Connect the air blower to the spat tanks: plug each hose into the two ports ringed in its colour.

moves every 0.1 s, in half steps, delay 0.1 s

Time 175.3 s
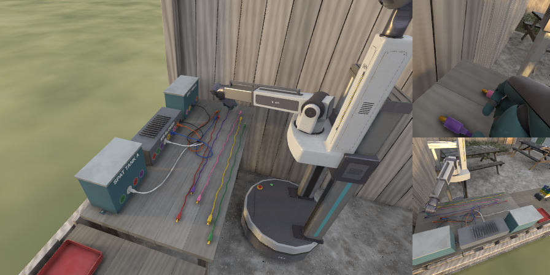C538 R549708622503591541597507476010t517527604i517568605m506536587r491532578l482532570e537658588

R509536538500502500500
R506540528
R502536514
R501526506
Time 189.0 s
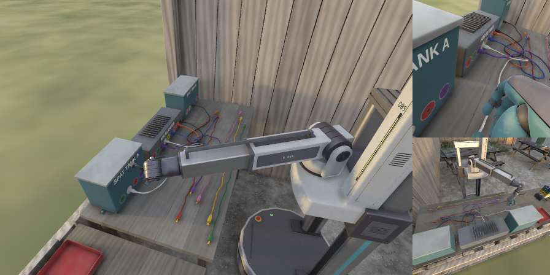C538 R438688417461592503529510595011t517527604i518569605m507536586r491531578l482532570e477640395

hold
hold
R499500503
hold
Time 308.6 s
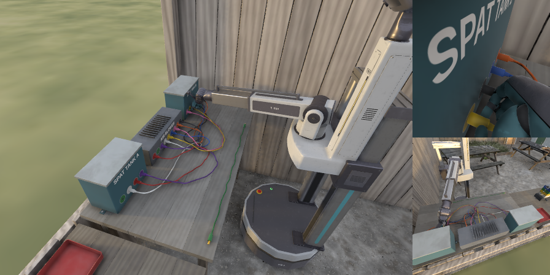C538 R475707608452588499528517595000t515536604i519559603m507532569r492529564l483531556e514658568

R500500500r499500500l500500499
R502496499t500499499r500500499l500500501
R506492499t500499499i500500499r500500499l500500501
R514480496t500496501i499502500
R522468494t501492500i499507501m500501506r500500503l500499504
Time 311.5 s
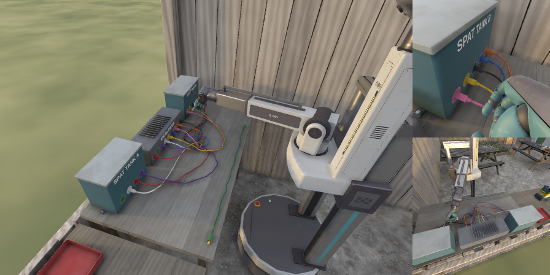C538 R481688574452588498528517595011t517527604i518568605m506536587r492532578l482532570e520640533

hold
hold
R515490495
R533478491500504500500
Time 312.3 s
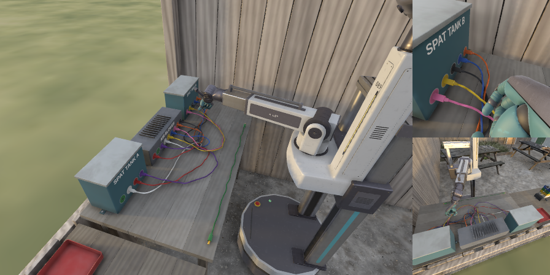C538 R495684570453588506542516589011t517527604i518568605m506536587r492532578l482532570e528637528

R605526479502558495500
R603528480501560493500
R597526481499558494500
R595524481499558494500
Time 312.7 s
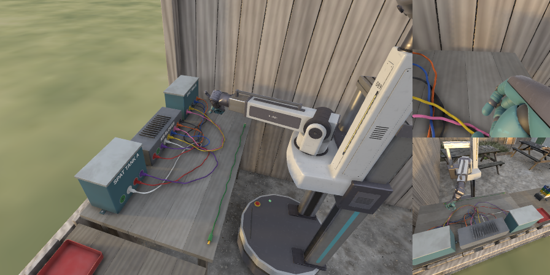C538 R517688566462589525574513565011t517527604i518568605m506536587r492532578l482532570e537640520

R598520482499560494500
R598518482499560494500
R598518482499560494500
R600520482499560494500
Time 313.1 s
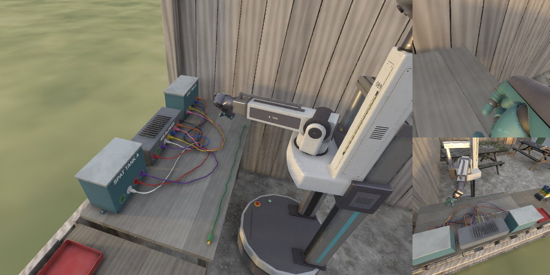C538 R538692563478590538595511529011t517527604i518568605m506536587r492532578l482532570e542644518

R603526480497558495500
R604532482496558495500
R593540487496550495500
R573544494497538495500
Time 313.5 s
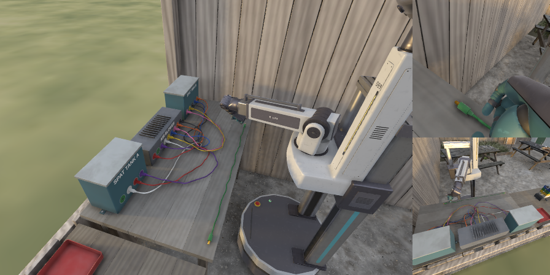C538 R560698559496591542599509489011t517527604i518568605m506536587r492532578l482532570e551648521

R548544504498522496500
R527538510
R510522506
hold
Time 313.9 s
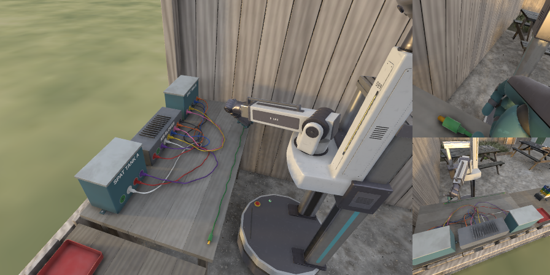C538 R570706559503591541597507476011t517527604i518568605m506536587r492532578l482532570e557655525

hold
R502508514
R507518528500502500500
R510530535
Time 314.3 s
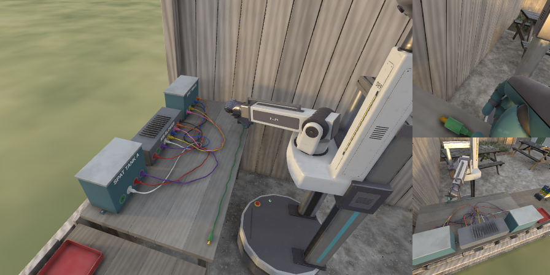C538 R570707561504591541597507476011t517527604i518568605m506536587r492532578l482532570e557656526

R510538535
R506538526
R502536514
R500528504
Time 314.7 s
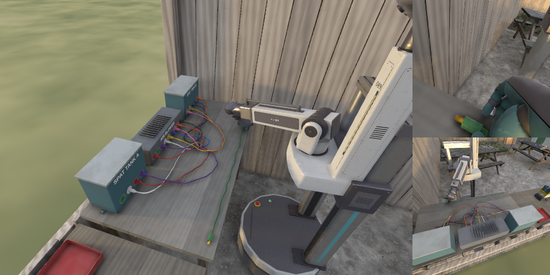C538 R572715567504591541597507475011t517527604i518568605m506536587r492532578l482532570e558662533

R499520503
R498508501
R498504501
Ri499501501
hold
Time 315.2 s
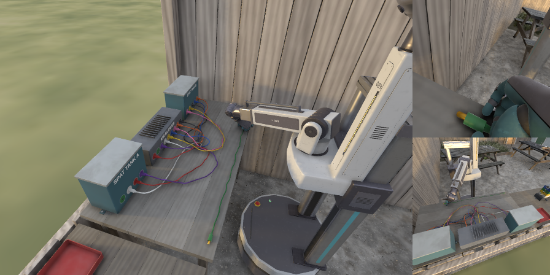C538 R573718568504591541597507475010t517527604i518567604m506536587r492532578l482532570e558666534

Rt500502500i499500501
Rt500505500i500496500
hold
Rt500504500i500496500
Ri500496500
Rt500502500i500496500
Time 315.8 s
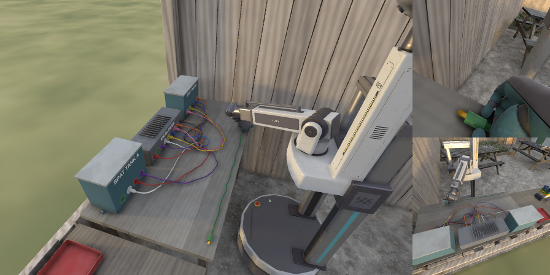C538 R572718568504591541597507475004t517531604i518563604m506536587r492532578l482532570e558666534

Rt500502500i500496500
Rt501503498i501496498
Rt502513492i503488492m500499497r500499496l501500497
Rt503522486i505481485m500498496l501499496
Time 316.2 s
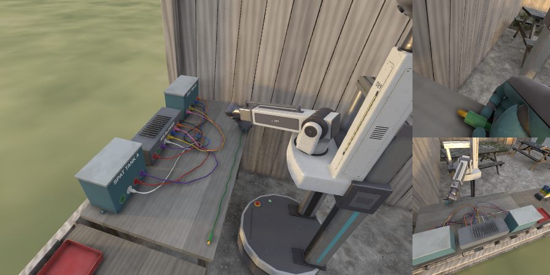C538 R572718568504591541597507475000t517533604i519560604m506536587r492532578l482532570e558666534

R498498501t502516491i502484489m500498496r500499496l502499496
R497486499t501514493i499488494m500498496r500499496l502500496
R497470499t501512494i501490496m500498496r500499496l502500496
R494448496i502489494m500499496r500499496l501499496
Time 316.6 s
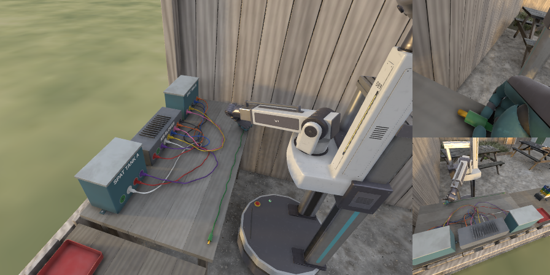C538 R572717568504591541597507475000t518535604i519559603m507534582r492530574l483531565e558665533

R488430494499498498500m500499496r500499496l500499496
R480408490500490500500t502513492i503486491m500499496r500499496l500499496
R473390484500482500500t502515490i503484489m500499496r500499496
R468380480500476500500t503518488i504482487m500499496r500499496l500501498
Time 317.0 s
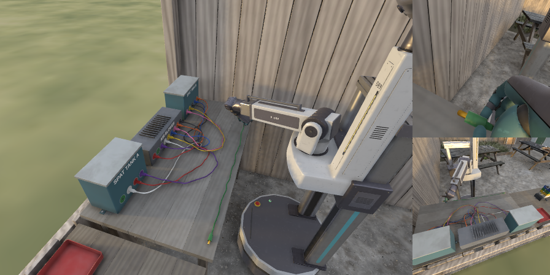C538 R570703566503591541597507478000t517535604i519560604m507532577r492529569l483530560e558653531

R462380476501474502500t503520486i504480485m500500497r500500496
R452384469501472502500t503523484i504479483m500500497l500501499
R442392461500472500500t504525481i506477480r500500497
R426410451500470500500m500501498r500500497
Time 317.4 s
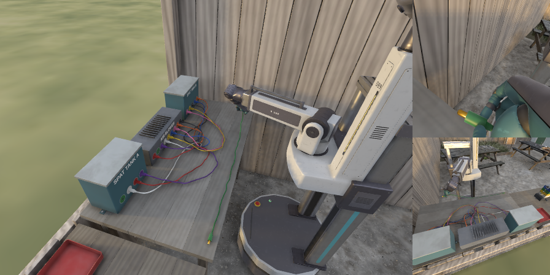C538 R562678561494591540600508495000t517535604i519559604m507532572r492529565l483531557e556632522

R413428442499470503500i506478481m500501498
R405450434499468503500
R397468432499468503500
R392486427499466503500
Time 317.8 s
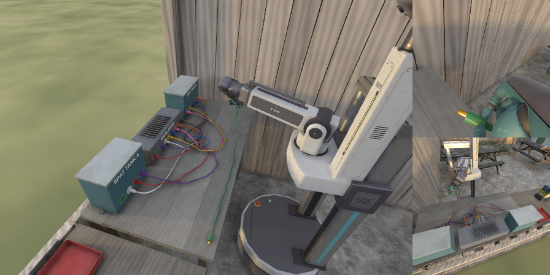C538 R546663549485591538598509517000t518536604i519559604m507532570r492528564l483531556e547620510

R392496427499466503500
R392500425499466503500
R392500425496466502500
R389502424496466502500
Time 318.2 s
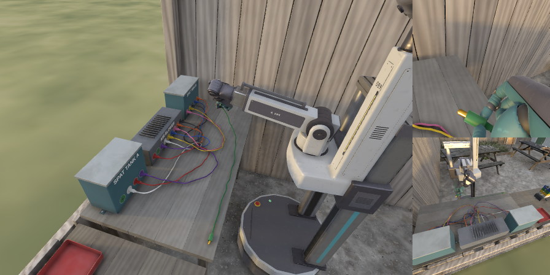C538 R524660534476591533592510539000t518536604i519559604m507532570r492528564l483531556e534618495

R390502426497466504500
R391502428497466504500
R392502425496464502500
R392502425496464502500
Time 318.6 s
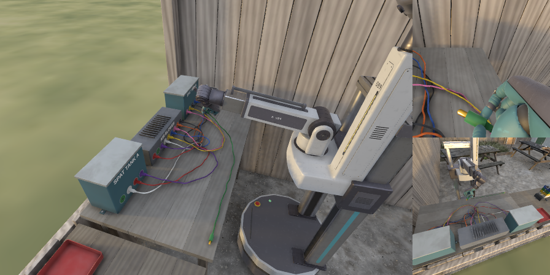C538 R501661519468591525580512559000t518536604i519559604m507532570r492528564l483531556e520617481

R392504427497466504500
R392514427497468504500
R393528429496468502500
R400546434496468502500
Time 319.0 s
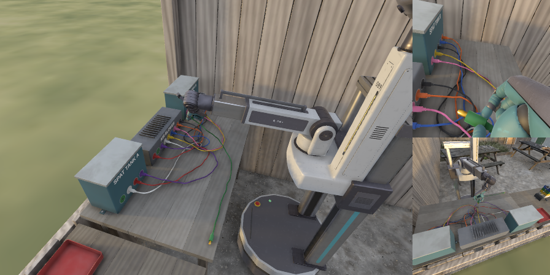C538 R479662503462591515563514576000t518536604i519559604m507532570r492528564l483531556e506617469

R408564437496468502500
R423588446498470501500
R436604457498472501500
R446616466496472502500
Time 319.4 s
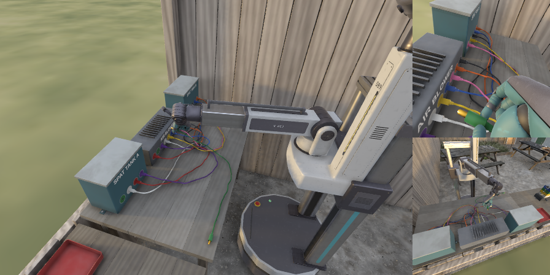C538 R460674490460592505546515588000t518536604i519559604m507532570r492528564l483531556e495627460

R452618474496474502500
R458606482498482501500
R460590490498490501500
R468568498
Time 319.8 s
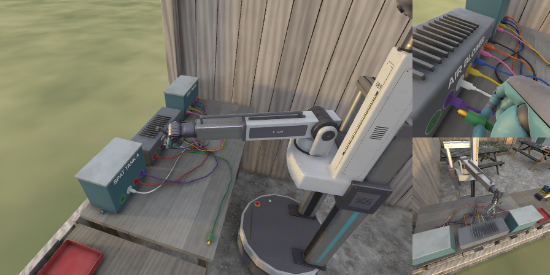C538 R450697483460592498530516594000t518536604i519559604m507532570r492528564l483531556e489647457

R475546503
R486524504
Rt503521483i505480485l501500500
Rt502517487i503484489m500499499r500500497l501500498
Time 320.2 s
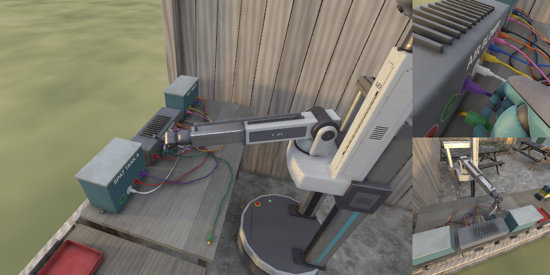C538 R444708483460591496529517594000t518536604i519559604m507532570r492528564l483531556e484656457

Rt502513491i503488493m500499498
R498500501t501511492i502489493m500500499r499500498l501500500
R495500503501498502500r499500500
R491500504503498505500
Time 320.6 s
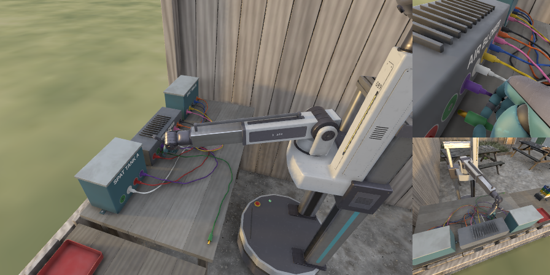C538 R444708483459591496529517594000t518536604i519560604m507532568r492528562l483531554e484656457

R491500504501498506500i503487492m500500501l500500502
R491500504
R491500504
R489500505
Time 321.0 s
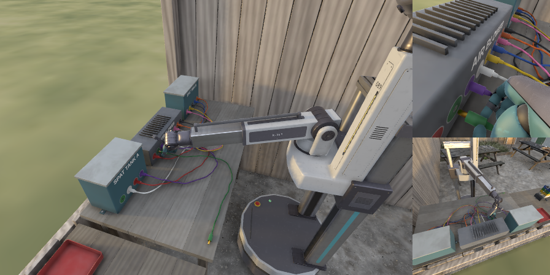C538 R442708484456590496527517595000t518536604i519560604m507532569r492528563l483531556e484656457

R489500505
R490500507
R489500505
R491500504t502512492i503486491
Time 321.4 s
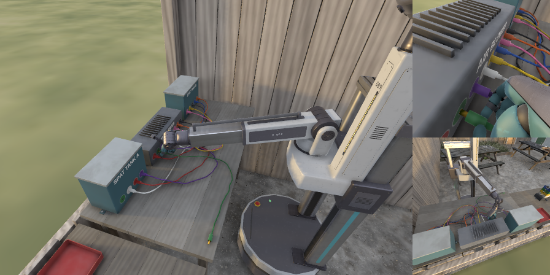C538 R440708484457590496527517595000t517536604i519560604m507532569r492528563l483531556e482657458

Rt503515490i504484489
Rt503517489i504482487
Rt504520487i505480485
R493502503t504523483i506477481
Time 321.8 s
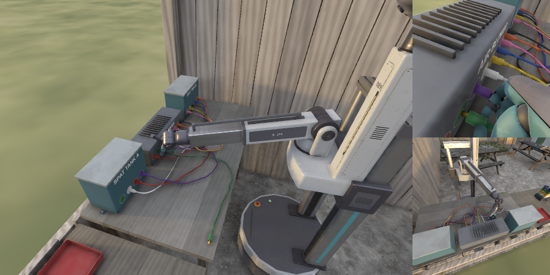C538 R440708484456590496527517595000t517536604i519560604m507532569r492528563l483531556e481657458

R486502502500500500500t504524482
R477500502i506477481
R472500502
R470500501500500500500
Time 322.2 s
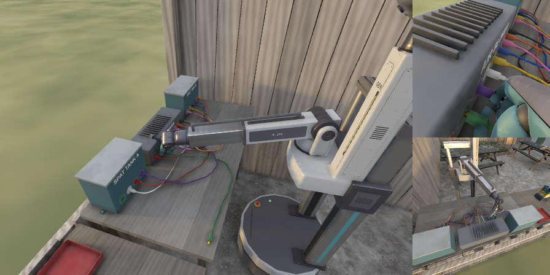C538 R438708485456590497527517595000t516536604i519559603m507532569r492528563l483531556e480657458

R470502501
R475504499
R480504500
R483504501
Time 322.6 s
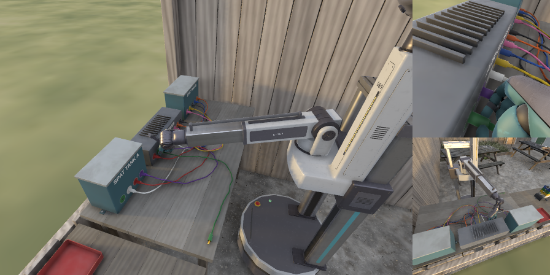C538 R437707485456590497528517594000t514537603i519560603m507532569r492528563l483531556e478657458

R489502501
R496502500
R496502500
hold
hold
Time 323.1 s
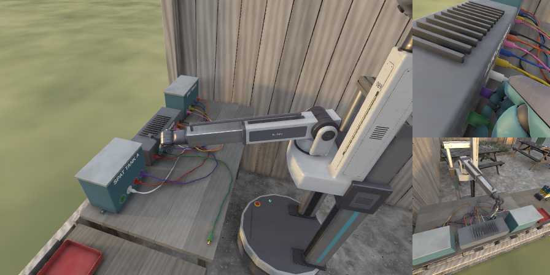C538 R437707485456590497528517595000t516537604i519560603m507532569r492528563l483531556e479657458

R496500500t503513493i503487492
R496500502t499500500i500501500r500500499l500500499
R498500501t500499500r500500501l501500500
R498498501r500500501l500500501
R503496501t501499500i500499500r499500500l500500501
R506490499t501498500i500500499r500500499
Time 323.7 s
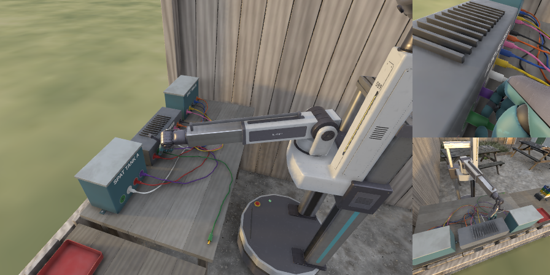C538 R437707485456590497527517595000t515536604i518563604m507532569r492528564l483531556e479656458

R514480496t500495500i499503500m500500501r500501500
R520468495t501492501i499507501m500499506r500501506l501500505
R530454493i499505501m500502510l500500509
R540446490t501497500m500502509r500502510l500501510
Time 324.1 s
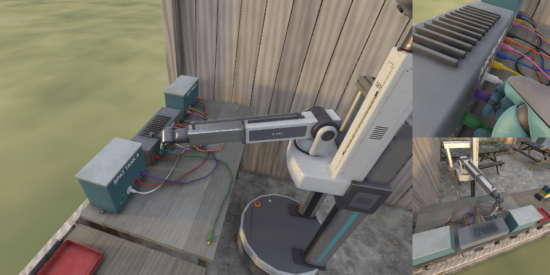C538 R440703484456590497527517595004t516530605i518566604m507532571r492529566l482531557e482653458

R545444488t501499499m500503509l500501506
R545446488m500501503r500502506l500502504
R537458489m500501503l500501502
R525470492m499501503l500501504
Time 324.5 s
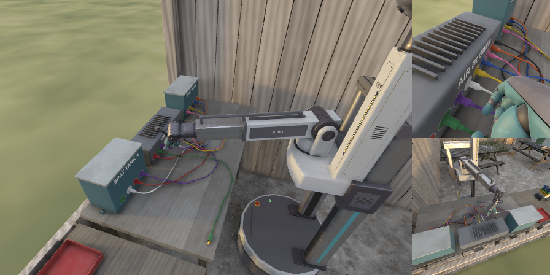C538 R447693482456590497527517595009t517527604i517568605m507534582r492531575l482532566e491643456

R513486498
Rm500501503
Rm500501502l500500501
Rm500501502
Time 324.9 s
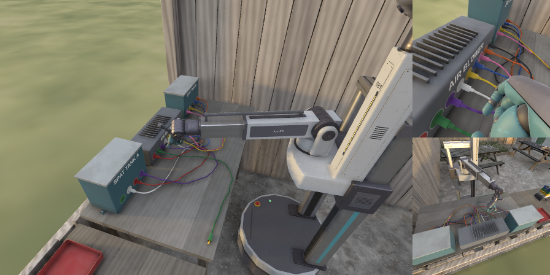C538 R452688480456590497527517595010t517527604i517569605m506535586r492532578l482533570e494639455

Rm500501501
hold
B496499500
B485494500
B472489500
B466486500
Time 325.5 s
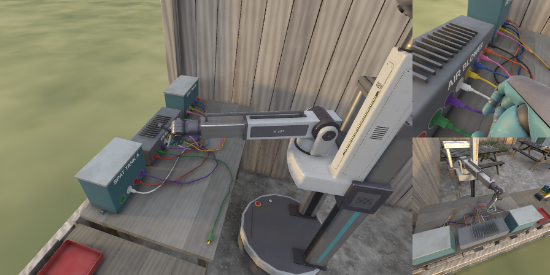C538 R454689480457590497527517595011t517527604i517569605m506536587r492532578l482533570e496639455

B471489500
B485494500
hold
hold
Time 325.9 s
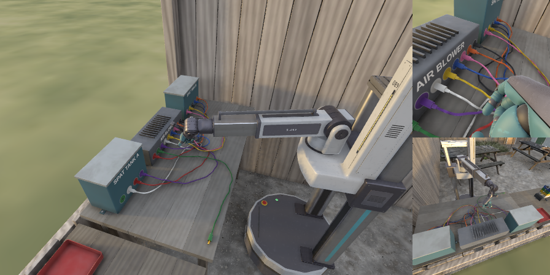C538 R468687483456590497527517595011t517527604i517569605m506536587r492532578l482533570e509639457

hold
hold
hold
hold
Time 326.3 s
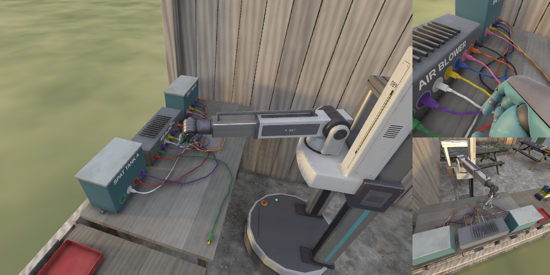C538 R466688483456590497527517595011t517527604i517569605m506536587r492532578l482533570e508639457

R498500501
hold
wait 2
R503482492
R509468478500498500500
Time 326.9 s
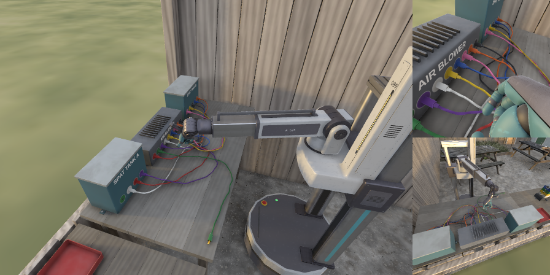C538 R466688483456590497527517595011t517527604i517569605m506536587r492532578l482533570e508639457

R522476452500488500500
R532496427502476499500
R541510405502464499500
R546518392502454499500
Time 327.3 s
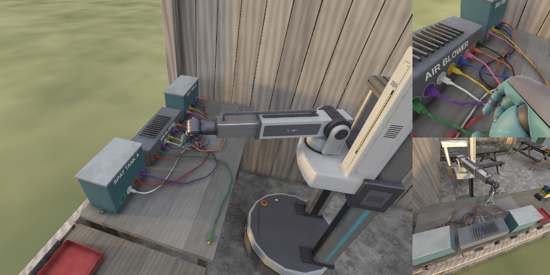C538 R470684473457590494519516597011t517527604i517569605m506536587r492532578l482533570e514636450

R550520386502448499500
R550520386503446501500
R550520386503444501500
R549520388502442499500
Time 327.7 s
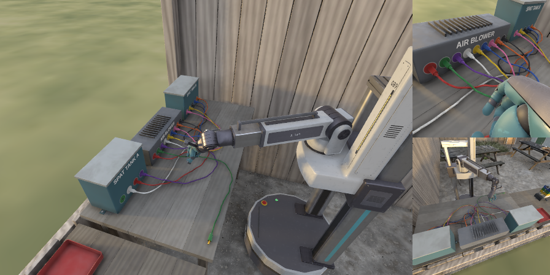C538 R479687452461590483489514598011t517527604i517569605m506536587r492532578l482533570e532639436

R548518386502440499500
R548514386501440502500
R551512383501440502500
R549510384501442502500
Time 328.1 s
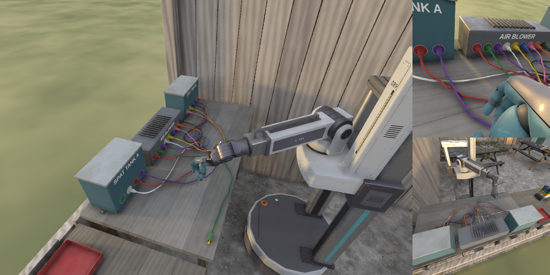C538 R491691424472591469445511583011t517527604i517569605m506536587r492532578l482533570e547643426

R548512382501442502500
R546514383499442503500
R545520386499446503500
R544528388499450503500
